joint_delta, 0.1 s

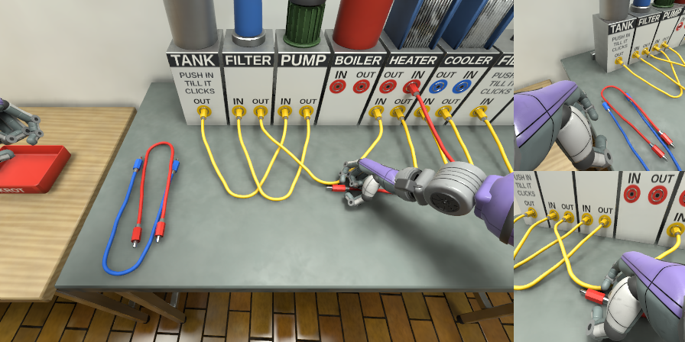R joints 69 69 -81 106 59 -18 55, 468 -206 10, -2 53 -85, 100 5 0, 17, tips 17 25 107, 17 71 109, 7 44 74, -9 41 68. L joints 32 72 4 93 98 -82 5, 425 397 192, -26 -41 -87, -96 18 21, 16, tips 17 -25 106, 17 -69 108, 6 -43 74, -10 -40 66. Torso joints 471. Base. Head 0 52. Camera 143 0 502, 62 0 -79, 0 -100 0

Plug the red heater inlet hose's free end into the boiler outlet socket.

R556540461495660510361499t500500500i501498499m500500500r499500499 L500500500500500500500501t500500500i500500500m500500500r500500500 B500500500 E501500
